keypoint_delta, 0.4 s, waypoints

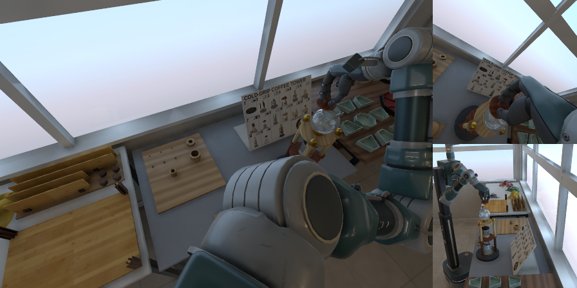R 332 371 448, 0 100 0, -19 0 98, 13, tips 15 30 124, 24 59 126, 6 58 125, -10 42 56, -22 41 51. Base. Head -61 53. Camera 846, 0 80 60, 100 0 0

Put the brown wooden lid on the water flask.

R543512508498500513504500488t501513496i499493497m500493497r500500500l501499501 B500500500 E500500
